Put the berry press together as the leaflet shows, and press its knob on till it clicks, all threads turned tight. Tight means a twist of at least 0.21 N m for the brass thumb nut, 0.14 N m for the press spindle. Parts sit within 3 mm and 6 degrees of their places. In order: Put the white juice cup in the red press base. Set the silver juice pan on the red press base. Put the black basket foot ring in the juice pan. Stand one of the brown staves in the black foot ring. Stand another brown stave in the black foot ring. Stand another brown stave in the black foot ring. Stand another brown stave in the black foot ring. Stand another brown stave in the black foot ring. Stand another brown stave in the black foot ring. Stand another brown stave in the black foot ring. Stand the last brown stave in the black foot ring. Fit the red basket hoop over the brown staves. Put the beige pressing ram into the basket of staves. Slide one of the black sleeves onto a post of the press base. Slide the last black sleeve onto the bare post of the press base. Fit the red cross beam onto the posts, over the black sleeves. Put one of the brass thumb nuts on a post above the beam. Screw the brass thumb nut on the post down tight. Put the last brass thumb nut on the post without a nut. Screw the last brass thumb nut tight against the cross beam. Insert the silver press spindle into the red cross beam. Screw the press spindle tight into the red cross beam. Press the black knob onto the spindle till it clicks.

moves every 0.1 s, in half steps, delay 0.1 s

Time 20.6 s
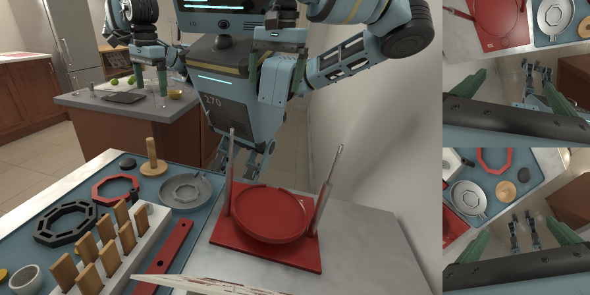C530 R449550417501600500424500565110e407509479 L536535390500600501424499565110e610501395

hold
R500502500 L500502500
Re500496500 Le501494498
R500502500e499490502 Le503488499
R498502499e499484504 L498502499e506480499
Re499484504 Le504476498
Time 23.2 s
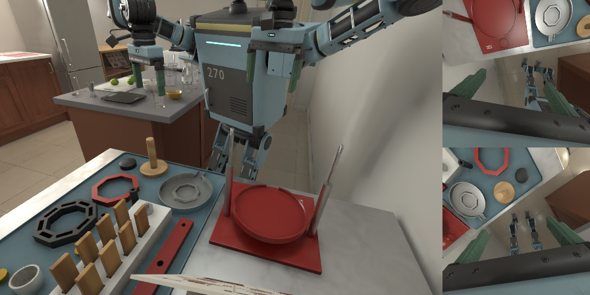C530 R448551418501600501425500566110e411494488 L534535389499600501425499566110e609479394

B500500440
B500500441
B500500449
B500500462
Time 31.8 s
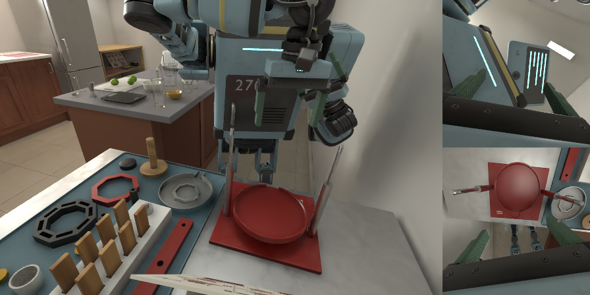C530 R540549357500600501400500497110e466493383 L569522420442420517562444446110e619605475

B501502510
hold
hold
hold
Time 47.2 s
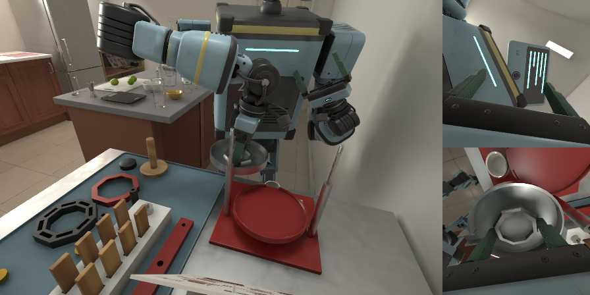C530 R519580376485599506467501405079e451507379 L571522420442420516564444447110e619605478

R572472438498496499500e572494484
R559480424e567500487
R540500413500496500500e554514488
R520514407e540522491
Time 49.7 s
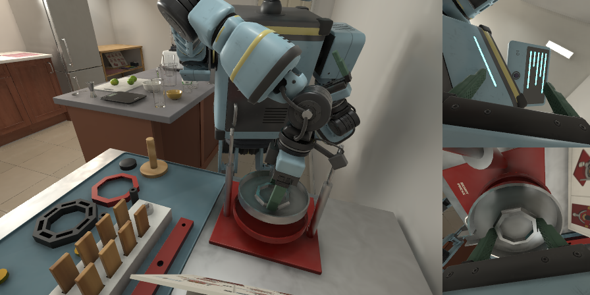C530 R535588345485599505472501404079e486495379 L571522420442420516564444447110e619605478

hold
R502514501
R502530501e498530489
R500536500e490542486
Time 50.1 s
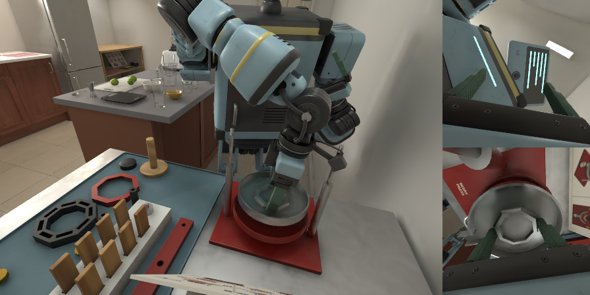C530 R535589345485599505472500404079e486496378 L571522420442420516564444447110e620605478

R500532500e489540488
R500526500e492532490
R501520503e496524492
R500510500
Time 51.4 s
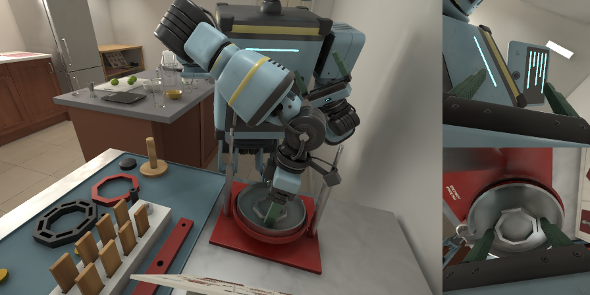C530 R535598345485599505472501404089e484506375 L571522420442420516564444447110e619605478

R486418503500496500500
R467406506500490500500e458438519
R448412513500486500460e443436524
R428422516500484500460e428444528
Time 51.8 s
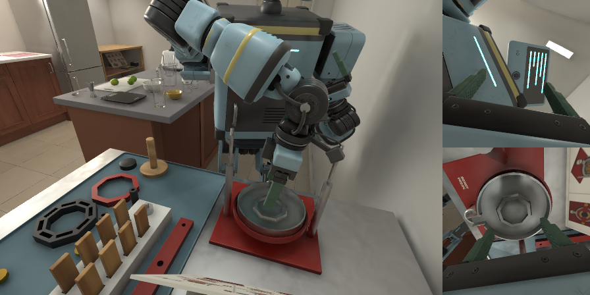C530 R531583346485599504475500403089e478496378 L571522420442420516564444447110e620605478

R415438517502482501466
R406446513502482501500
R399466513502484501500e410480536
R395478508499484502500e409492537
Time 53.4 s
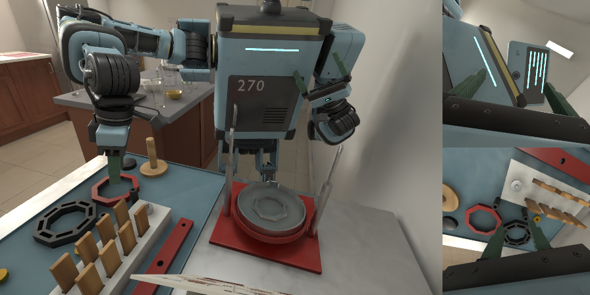C530 R443579347484599496527500404046e410509412 L571522420442420516564444447110e620605478

R401540493499482502500
R404550492499482502500
R414558492499486502500
R430568493499488502500
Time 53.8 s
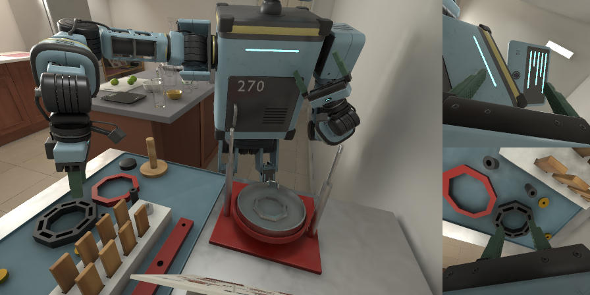C530 R421589345484599494539501408046e404516419 L571522420442420516564444447110e620605477

R452566496
R478552500500496500500
R496532499
R501514498
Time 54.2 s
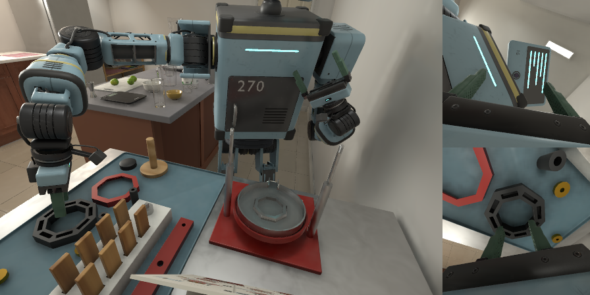C530 R410601345484598493545501410046e404521419 L571522420442420516564444447110e620605477

hold
hold
hold
R500520500
R500538500
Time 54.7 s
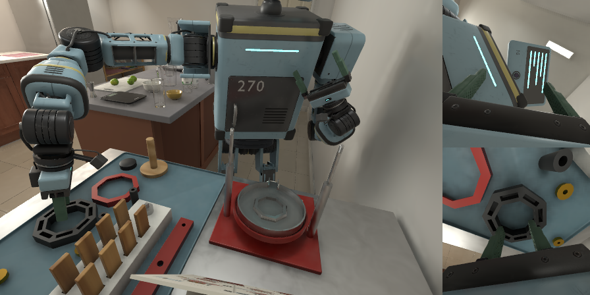C530 R410604345484598493545501411046e404521419 L571522420442420516564444447110e620605477

R500538500
R500526500500500500519
R500514500
hold
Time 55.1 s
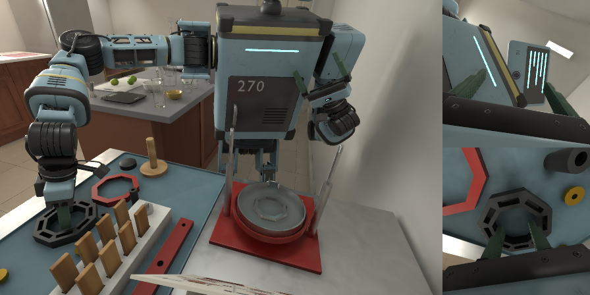C530 R410611345484598493545501411046e405523416 L571522420442420516564444447110e620605477

hold
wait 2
R502494501
R506464502
R514432505
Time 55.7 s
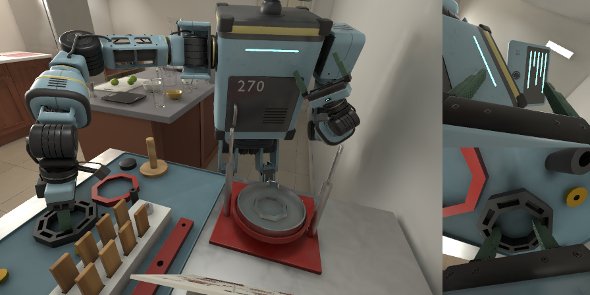C530 R410611345484598493545501411062e405523416 L571522420442420516564444447110e620605477

R535418516
R558420528
R577434533
R586448537e497480512
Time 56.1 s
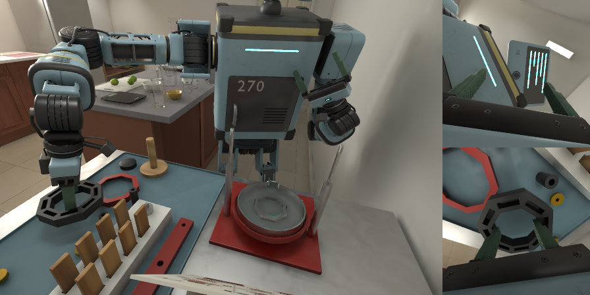C530 R418595348484598493545501411062e402520422 L571522420442420516564444447110e620605477

R593458542500500500500
R596464544
R599476546
R599476543
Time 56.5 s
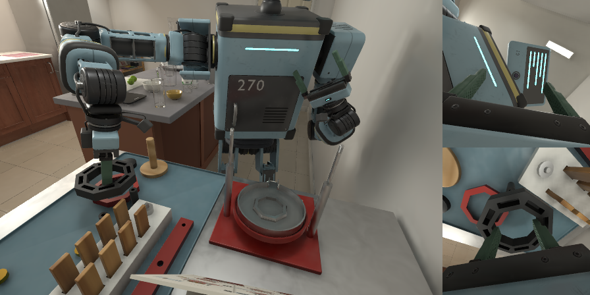C530 R435586356484598492545500411062e402517423 L571522420442420516564444447110e619605478

R602478543501498498500
R602480543e529474454
R601482540e537466446
R602482536
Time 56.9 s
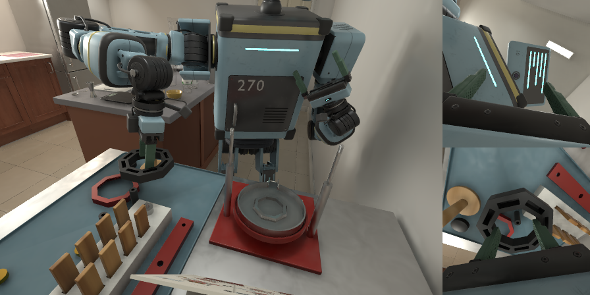C530 R457581365484598492546500411062e407513416 L571522420442420516564444447110e619605478

R604482532
R605484531
R605482523500498500500e579468428
R606484519e586466431
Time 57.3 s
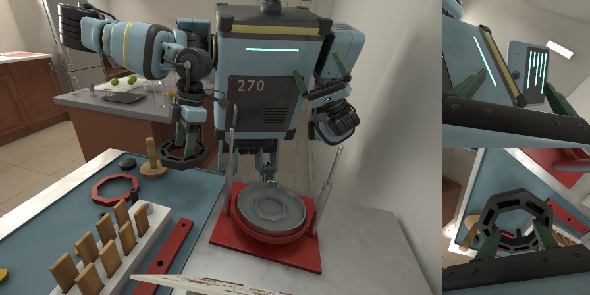C530 R479577373484598492546500411062e419507401 L571522420442420516564444447110e619605478

R610486510e597472433
R609488500e603482437
R607492486e604488447
R604496472e601496455
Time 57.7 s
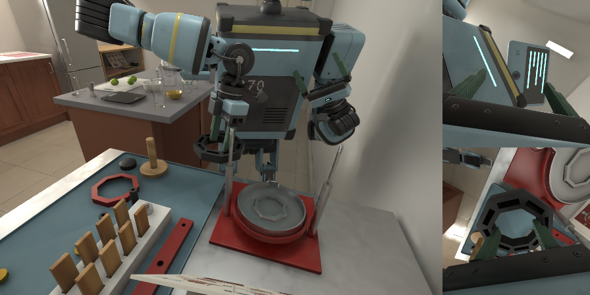C530 R506573376484598492547500412062e440500386 L571522420442420516564444447110e619605477

R596500452e594502465
R583510436e584514473
R562516416500498500500e565522479
R540524406e550528483
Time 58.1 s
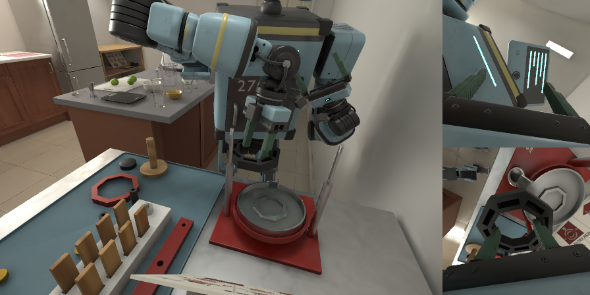C530 R525573369484598492547501412062e461501378 L571522420442420516564444447110e619605477

R523538407e539536485
R514544415e534536489
R506546446e520530492
R499540477
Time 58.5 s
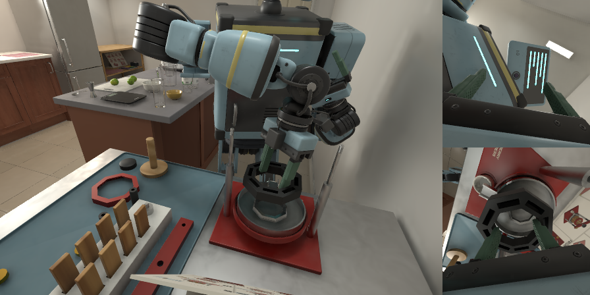C530 R535581348484598493547501412062e472508375 L571522420442420516564444447110e619605478

R497522493
hold
hold
hold
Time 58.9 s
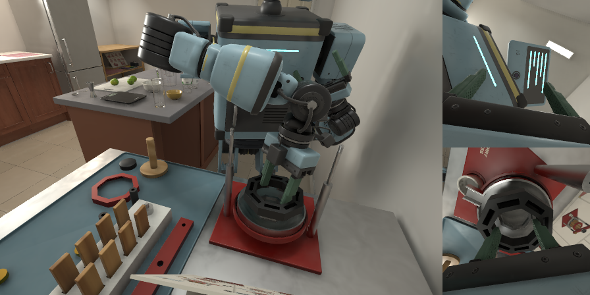C530 R535587345484598492547501412062e474511374 L571522420442420516564444447110e620605477

hold
hold
R497500501
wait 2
R500498500
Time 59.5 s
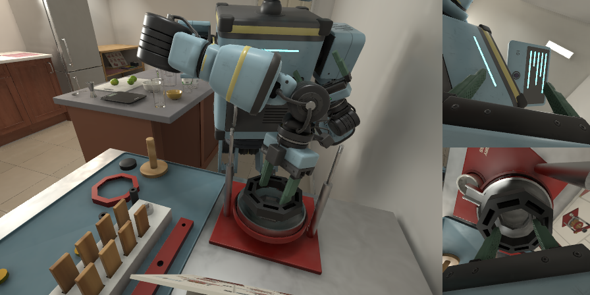C530 R534587345484598492547501412062e473512374 L571522420442420516564444447110e620605477

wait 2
Re507478505
Re516456509
Re520450509
Re522454510
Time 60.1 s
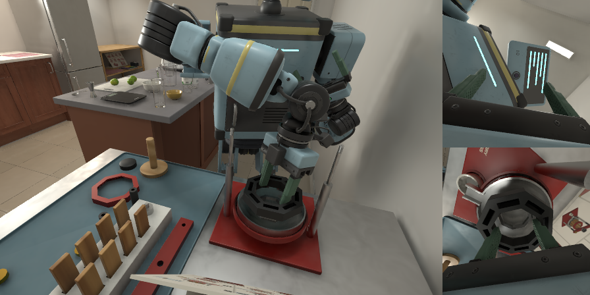C530 R534587345484598492547501412062e475507375 L571522420442420516564444447110e619605477

Re525454513
Re526454515
hold
hold
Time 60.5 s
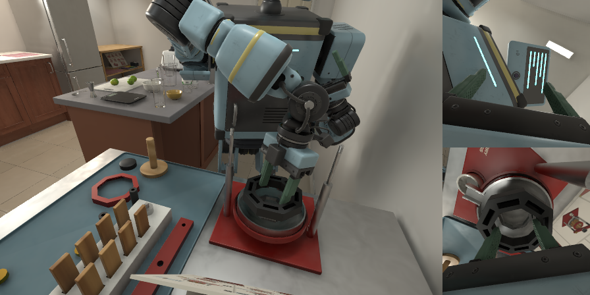C530 R534587345484598492547501412062e480497378 L571522420442420516564444447110e619605478

hold
hold
hold
R502520501e507506497
R501540503e509518494
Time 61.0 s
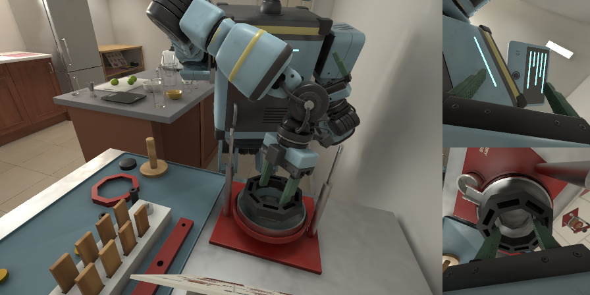C530 R534587345484598492547501412062e481497378 L571522420442420516564444447110e619605478

R501544503e501530491
R502528501e494532491
R500516500
hold
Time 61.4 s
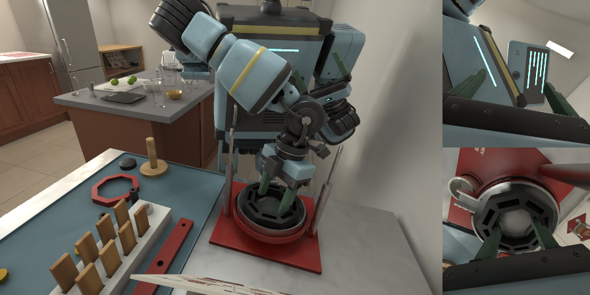C530 R535595345484598492547501412062e481502376 L571522420442420516564444447110e619605477

hold
hold
R500502500500500500490
hold
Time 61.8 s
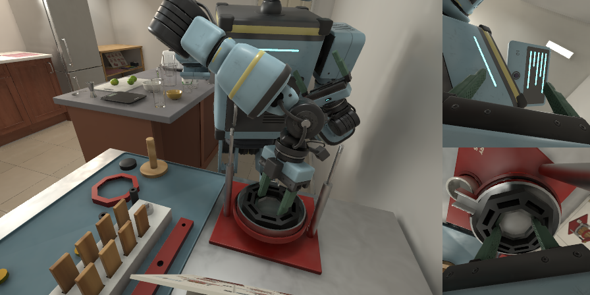C530 R535595345484598492547501412062e481503376 L571522420442420516564444447110e620605478

R500500500498500499496
hold
R500494500
R500466500500498500500
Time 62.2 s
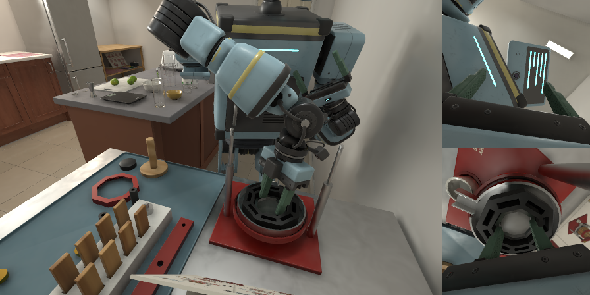C530 R535595345485598492547500412051e481503376 L571522420442420516564444447110e620605478

R497432498500496500500
R485412494499488502500
R469408489498478506476e469446520
R450414478498474506500e455450523
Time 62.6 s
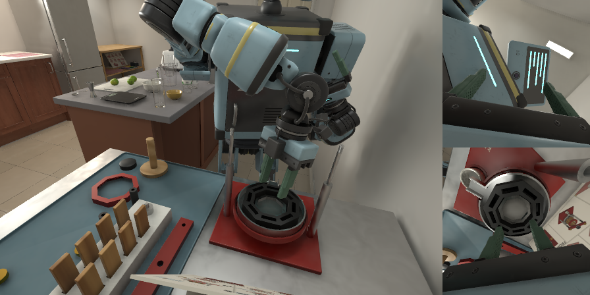C530 R532580344484598490553500415051e477496378 L571522420442420516564444447110e620605478

R433426471497474505500e441462523
R419448466497476505500e432476521
R410460465497476505500e427486522
R402474469497476505500e420494525
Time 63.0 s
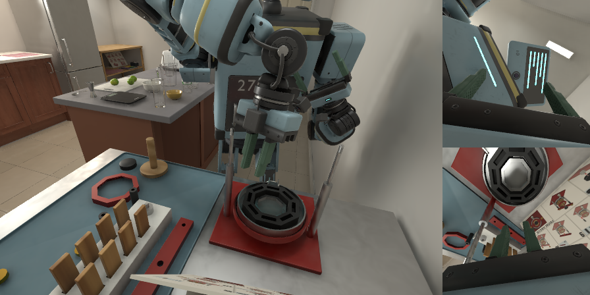C530 R517566337483597484569500427027e465488383 L571523420442420516564444447110e620605478

R399478474495474504500e416496530
R398496486495474504500e414504533
R395506494495476504500
R397512498495476504500e405532539
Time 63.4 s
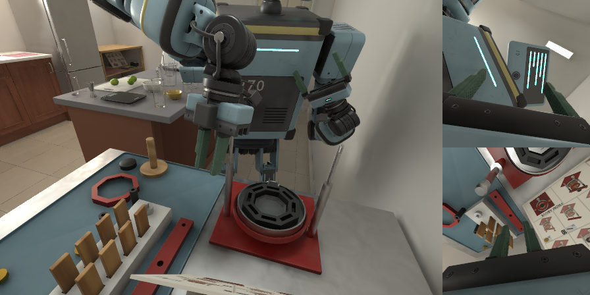C530 R494563333484596477582500442027e446487389 L571522420442420516564444447110e620605478

R400524502496474502500
R405536505496474502500e411554546
R412544505493476503500e422556546
R427560504493480503500e440554539
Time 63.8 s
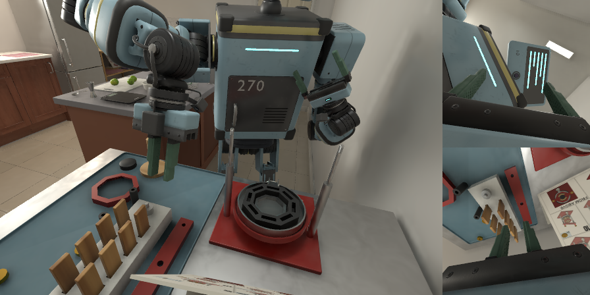C530 R475567333487595472590499457027e426496398 L571522420442420516564444447110e620605477

R446566502496484502500e461544525
R470560501499490502500e478540511
R490540500e489534502
R500520500
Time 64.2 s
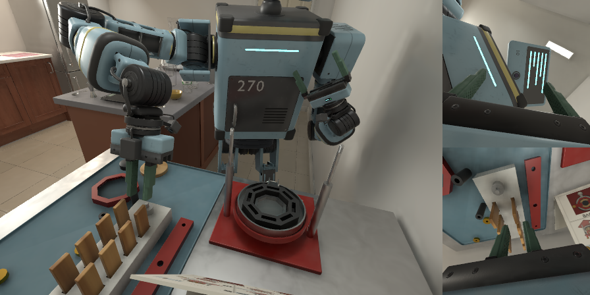C530 R462582334490594468595500469027e416507404 L571522420442420516564444447110e620605477

hold
hold
hold
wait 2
R501524498
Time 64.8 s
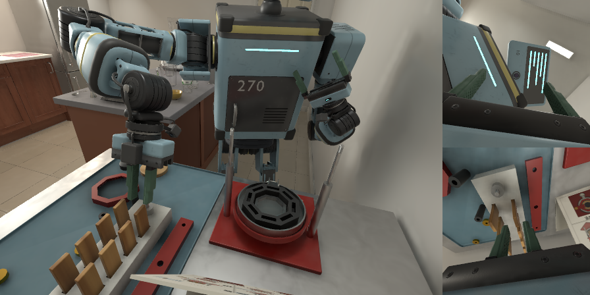C530 R463583334490594468595500469027e416509404 L571522420442420516564444447110e620605477

R501548498
R500552500
R500536500
R500520500
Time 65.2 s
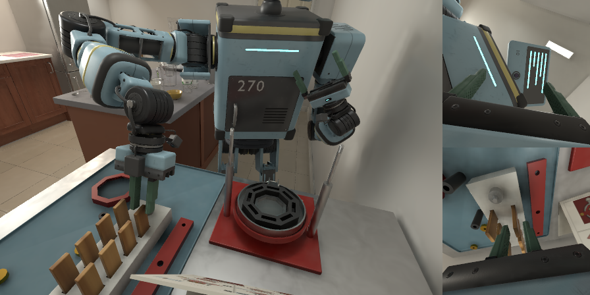C530 R463591334490594468595500469027e416512402 L571522420442420516564444447110e620605477

hold
hold
R500500500500500500474
hold
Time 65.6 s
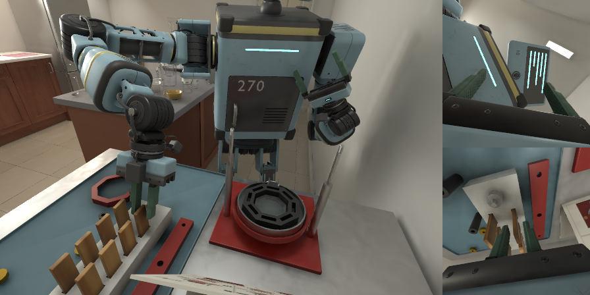C530 R463594334490594468595500469027e417513401 L571522420442420516564444447110e620605477

hold
hold
R500494500
R500470500
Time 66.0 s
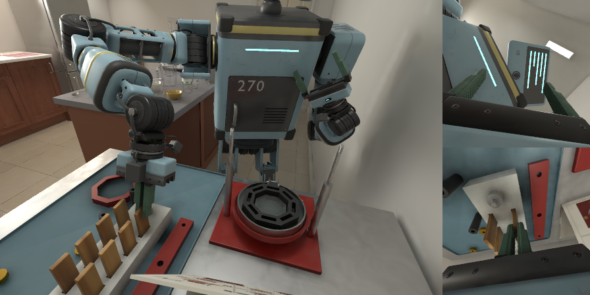C530 R463594334490594468595500469007e417513401 L571522420442420516564444447110e620605477

R503442499
R518426502e504466505
R538422504e516458494
R562428506
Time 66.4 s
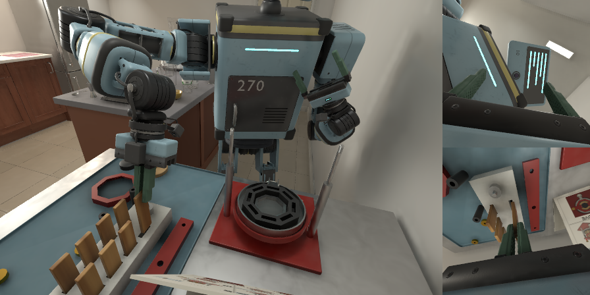C530 R465580334490594467595499469007e416509403 L571522421442420516564443447110e620605477

R576440509
R585446507
R588454509500498500500
R591462509e559468463
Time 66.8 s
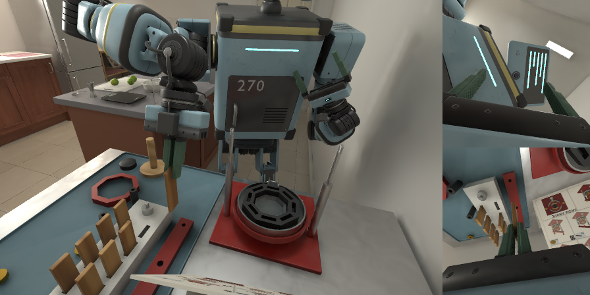C530 R480569335490594467595500469007e424501397 L571522420442420516564444447110e619605478

R595466509e566466463
R597474511e570472465
R598476509e574478466
R598482509e577482468
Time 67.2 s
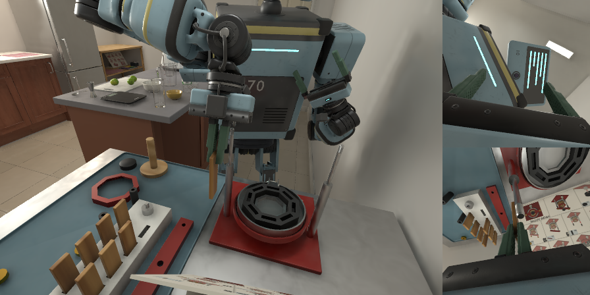C530 R503560338490594467595500470007e439494389 L571522421442420516564444447110e619605477

R597490511503498499500e581486470
R600492510
R598500509
R597514511
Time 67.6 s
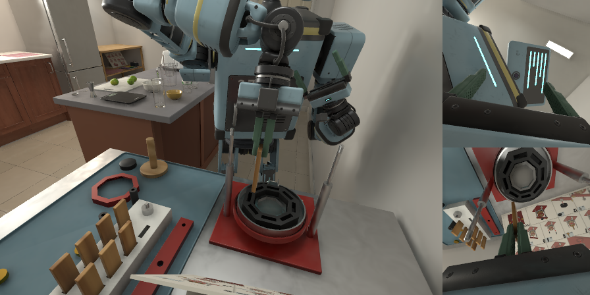C530 R525558340490594468596500470007e457491383 L571522420442420516564444447110e619605478

R593526510498498499500e586510481
R579542508e576518484
R564550505e565526486
R535546502
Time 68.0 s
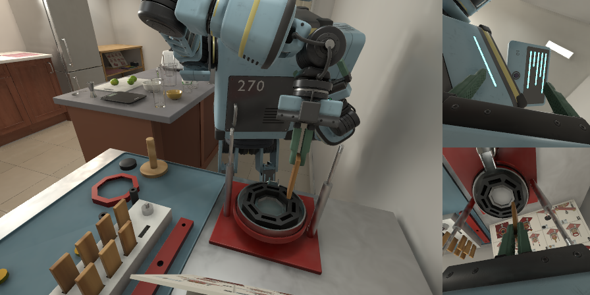C530 R544565342490594468596500471007e475494379 L571522420442420516564444447110e619605478

R512538501
R502520501
hold
hold
